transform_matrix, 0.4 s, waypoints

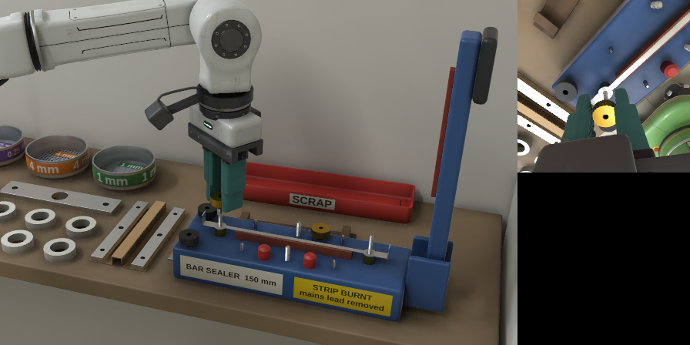R 778 -296 107, 0 0 -100, -72 -69 0, 24. Camera -92 -416 618, 88 8 -48, 10 -99 3
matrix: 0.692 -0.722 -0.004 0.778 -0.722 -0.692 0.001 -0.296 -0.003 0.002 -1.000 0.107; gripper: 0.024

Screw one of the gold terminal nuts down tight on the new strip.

matrix: 0.685 -0.728 0.004 0.778 -0.728 -0.685 0.001 -0.296 0.002 -0.004 -1.000 0.102; gripper: 0.000
